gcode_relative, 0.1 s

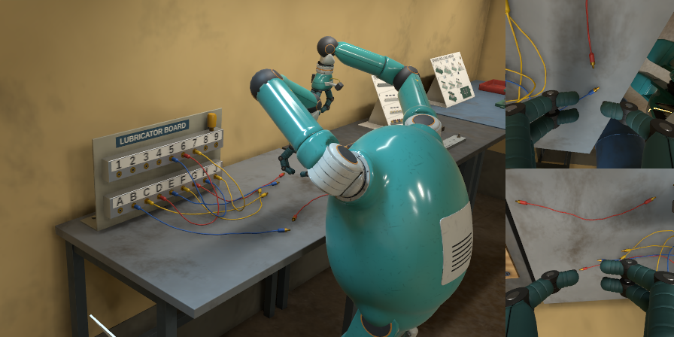R 452 -278 303, 5 0 -100, 1 100 0, 24, tips 0 -21 129, 12 20 130, -12 20 130. L 355 -46 158, -6 25 -97, -98 -21 0, 24, tips 0 21 130, 12 -20 131, -12 -20 130. Base. Camera -704 1385 861, 61 -70 -36, -74 -67 5

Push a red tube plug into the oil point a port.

T1 G91 G1 X0.0 Y0.0 Z0.0 A0.0 B0.0 C0.0 S24.2
T2 G91 G1 X-0.4 Y-0.2 Z-25.4 A0.0 B-0.3 C2.6 S24.1
